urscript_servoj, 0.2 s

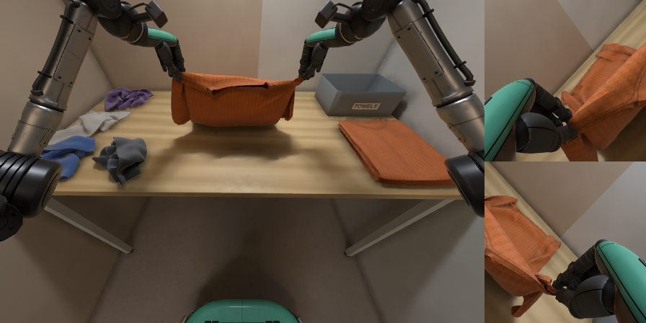R joints 86 35 -42 81 56 -75 12, 698 -188 254, 22 7 -97, 92 31 23, 0, tips 14 44 123, 23 53 126, 5 42 123, -12 47 122, -28 49 109. L joints 82 30 -32 80 49 -80 7, 700 192 254, 22 -7 -97, -92 31 -23, 0, tips 17 -43 125, 22 -57 127, 4 -46 125, -12 -47 121, -28 -49 109. Torso joints 181. Base. Head 0 34. Camera 177 0 425, 69 0 -72, 0 -100 0
servoj([1.4937, 0.6148, -0.7246, 1.4097, 0.9703, -1.3164, 0.2067]) # right
rq_move(255) # right
set_thumb([0.014, 0.044, 0.123]) # right
set_index([0.023, 0.053, 0.126]) # right
set_middle([0.005, 0.042, 0.123]) # right
set_ring([-0.012, 0.047, 0.122]) # right
set_little([-0.028, 0.049, 0.109]) # right
servoj([1.4230, 0.5277, -0.5663, 1.3920, 0.8617, -1.3906, 0.1296]) # left
rq_move(255) # left
set_thumb([0.017, -0.043, 0.125]) # left
set_index([0.022, -0.057, 0.127]) # left
set_middle([0.004, -0.046, 0.125]) # left
set_ring([-0.012, -0.047, 0.121]) # left
set_little([-0.028, -0.049, 0.109]) # left
set_torso([0.181])
set_base([0.000, 0.000, 0.0000])
set_head([-0.0007, 0.6014])

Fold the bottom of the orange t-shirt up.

servoj([1.4139, 0.6810, -0.7129, 1.5402, 0.9817, -1.3344, 0.2517]) # right
rq_move(254) # right
set_thumb([0.022, 0.082, 0.099]) # right
set_index([0.017, 0.024, 0.112]) # right
set_middle([0.006, 0.035, 0.118]) # right
set_ring([-0.012, 0.048, 0.122]) # right
servoj([1.3335, 0.5839, -0.5518, 1.5242, 0.8755, -1.4173, 0.1722]) # left
set_thumb([0.022, -0.086, 0.097]) # left
set_index([0.019, -0.028, 0.113]) # left
set_middle([0.006, -0.035, 0.118]) # left
set_little([-0.028, -0.050, 0.109]) # left
